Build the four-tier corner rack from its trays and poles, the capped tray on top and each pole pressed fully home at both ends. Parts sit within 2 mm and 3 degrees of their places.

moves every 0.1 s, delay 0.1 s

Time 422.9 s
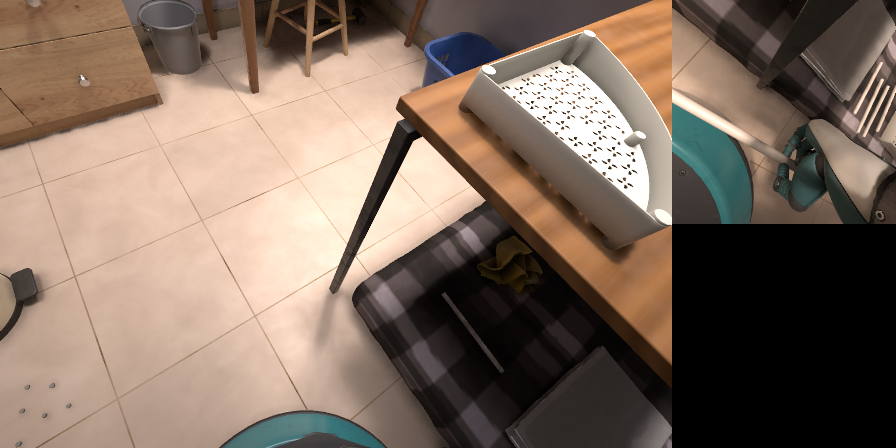C560 R601685171454578457572561534000t517536605i519557607m506544565r490540559l479538554e602556157 E483532

R542512465489505488500
R546510472488506486500
R549508478489507485500
R553505485490506484500
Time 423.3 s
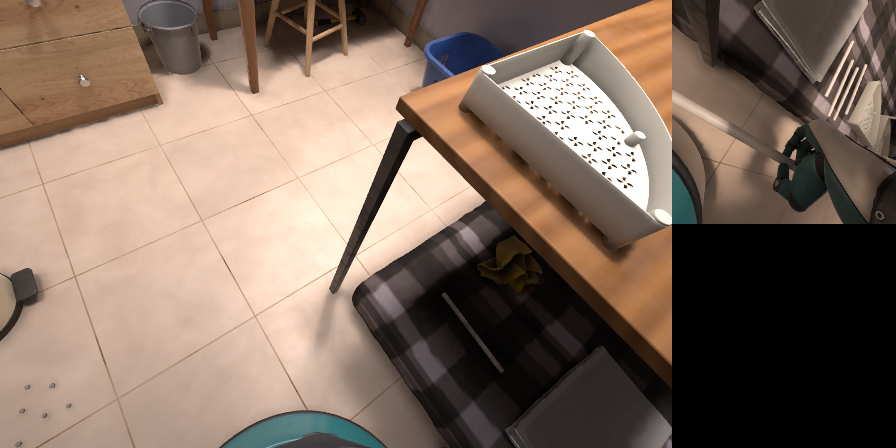C560 R620690158464577448584551518000t517536605i519557607m506544565r490540559l479538554e602562159 E483532

R554502492492504483500
R556497499493502483500
R555493503495500483500
R552490508496497485500
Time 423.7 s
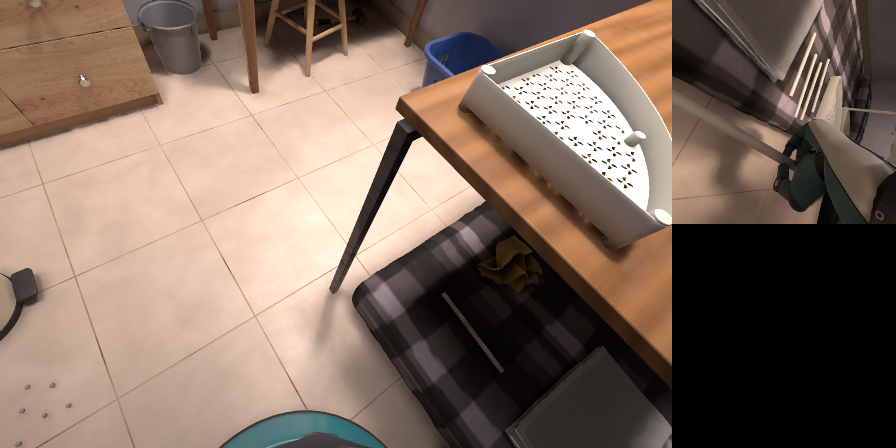C560 R643690155480578441594532510000t517536605i519557607m506544565r490540559l479538554e606567165 E483532

R546489510497496487500
R537489509498496491500
R526491507499496494500
R514494504
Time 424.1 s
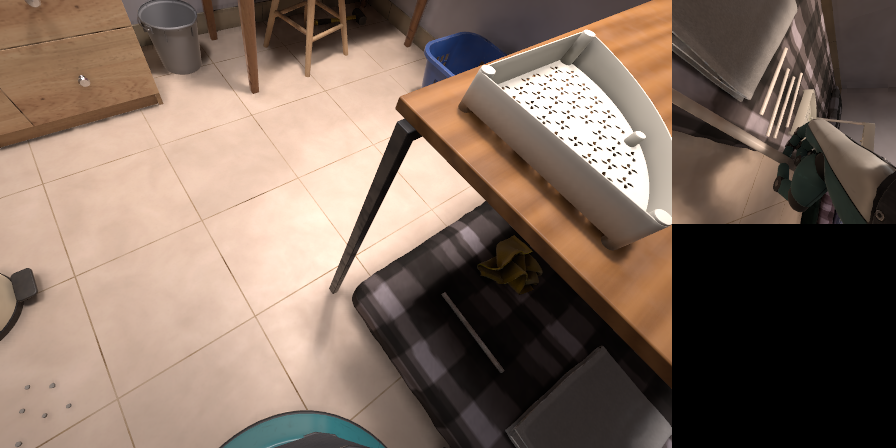C560 R659686159493578437597519514000t517536605i519557607m506544565r490540559l479538554e609569170 E483532

hold
R500499500500500499500
R499499499
hold
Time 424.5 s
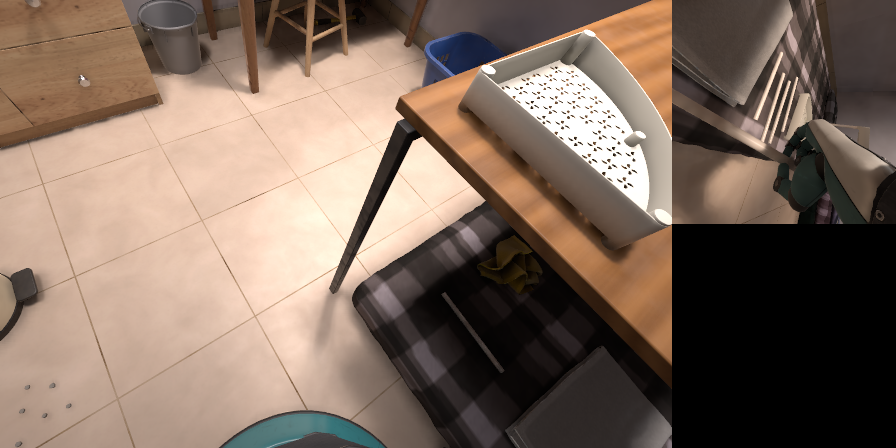C560 R661686159495578437597518514000t517536605i519557607m506544565r490540559l479538554e609569170 E483532

hold
hold
hold
R499499500
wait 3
B499499499
B497497494
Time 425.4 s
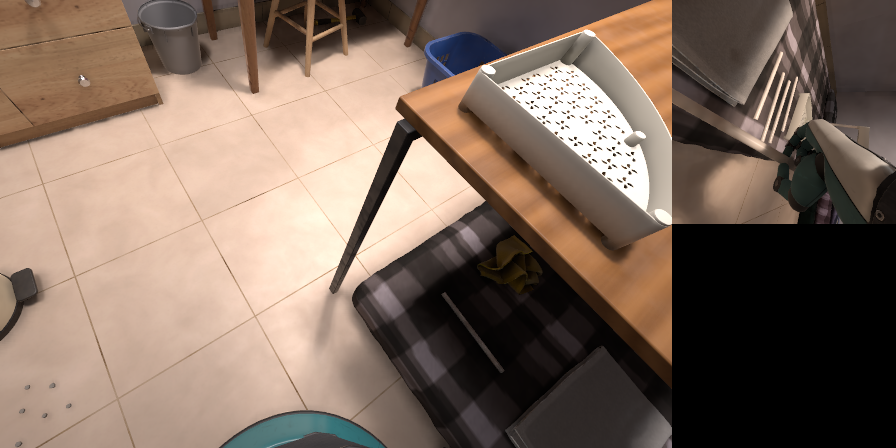C560 R661686159495578437597518515000t517536605i519557607m506544565r490540559l479538554e609569170 E483532

B493493488
B489489481
B484485475
B481482468
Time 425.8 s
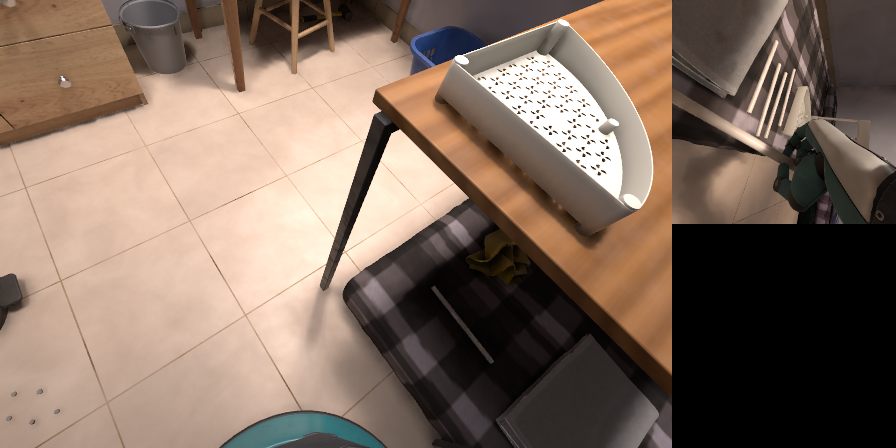C560 R661686159495578437597518514000t517536605i519557607m506544565r490540559l479538554e609570169 E483532

B478480462
B474477457
B471474452
B468471447
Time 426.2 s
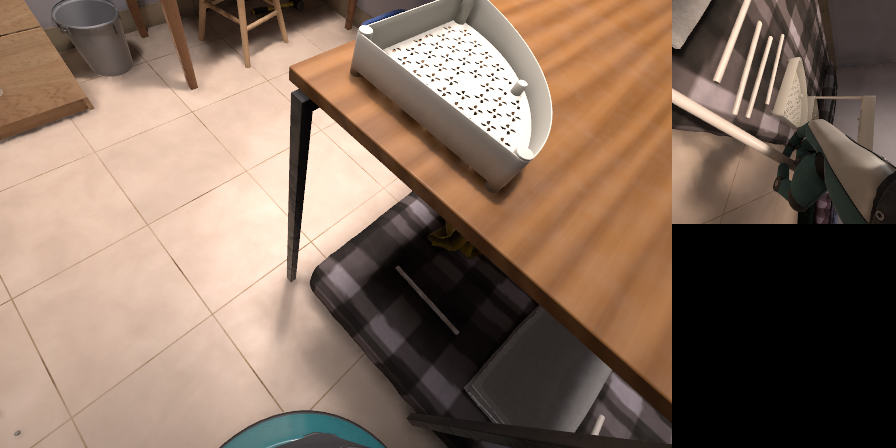C560 R661686159495578437597518514000t517536605i519557607m506544565r490540559l479538554e609570170 E483532

B465469442
B463467439
B462466437
B460465434
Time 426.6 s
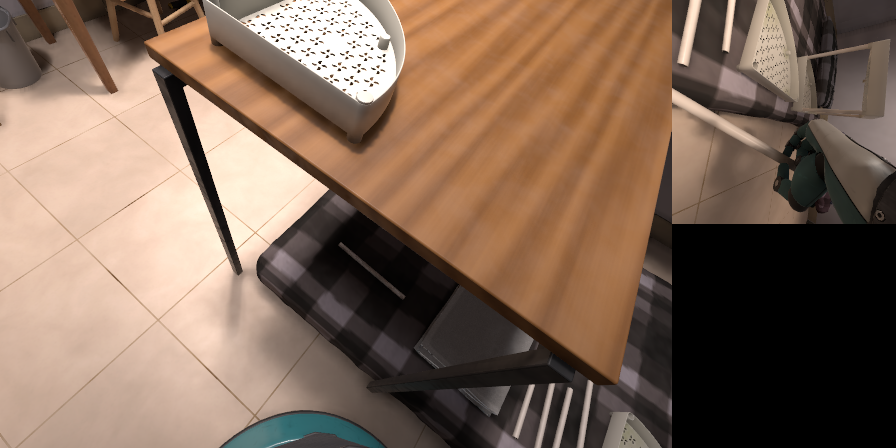C560 R661686159495578437597518514000t517536605i519557607m506544565r490540559l479538554e609569170 E483532

B459464432
B458463431
B458463431
B458464431
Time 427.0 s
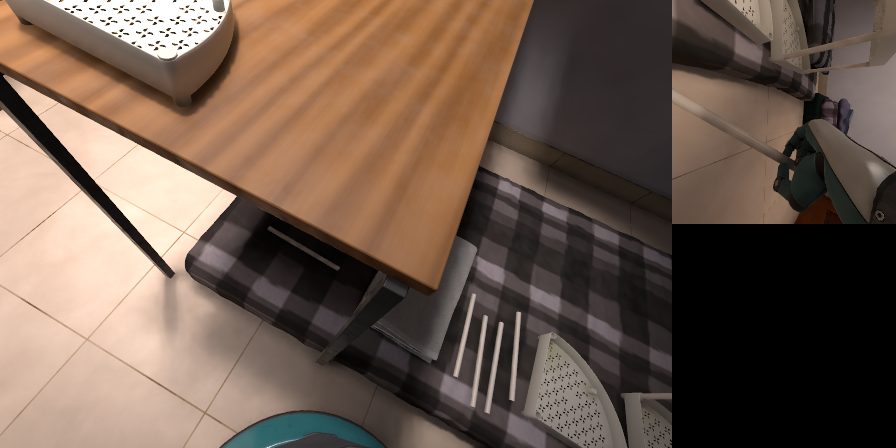C560 R660686159495578437597518514000t517536605i519557607m506544565r490540559l479538554e609569169 E483532

B459465433
B459465434
B461465436
B463467439
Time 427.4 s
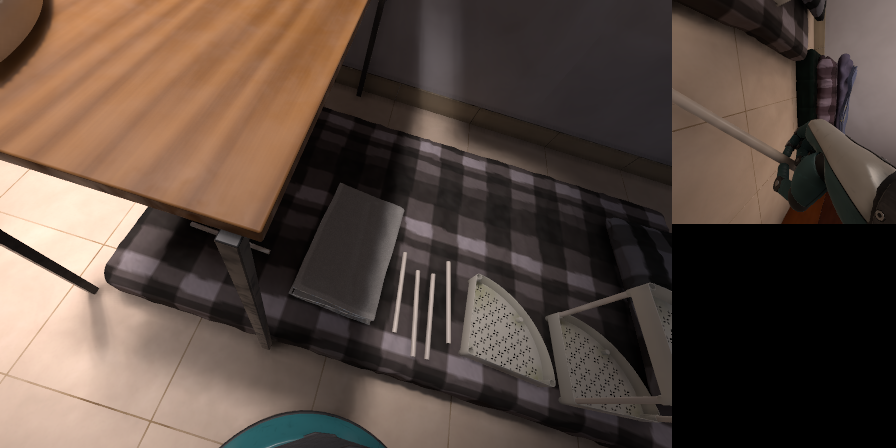C560 R660686159495578437597518515000t517536605i519557607m506544565r490540559l479538554e609569170 E483532

B466469442
B468472447
B470473450
B474476456
